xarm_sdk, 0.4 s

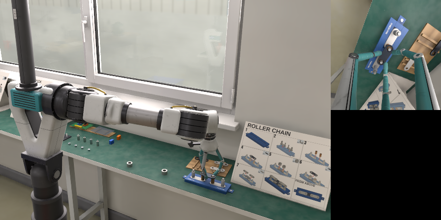R 483 -536 55, 11 0 -99, 99 -8 11, 36, tips 0 -21 200, 22 13 199, -24 13 199. Base. Camera -847 -948 893, 84 41 -35, 44 -90 1
arm.set_servo_cartesian([483.3, -535.6, 55.0, 173.4, -0.5, 85.4])
arm.set_gripper_position(176)
arm.move_thumb(0.0, -20.7, 199.8)
arm.move_index(22.4, 13.4, 199.2)
arm.move_middle(-23.6, 12.5, 199.2)
base.move(0.0, 0.0, 0.0)

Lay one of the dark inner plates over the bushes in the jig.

arm.set_servo_cartesian([484.5, -535.8, 53.2, 173.4, -0.4, 85.4])
arm.set_gripper_position(104)
arm.move_thumb(0.0, -13.0, 198.0)
arm.move_index(20.2, 7.1, 197.9)
arm.move_middle(-21.7, 7.2, 198.3)
base.move(0.0, 0.1, 0.0)
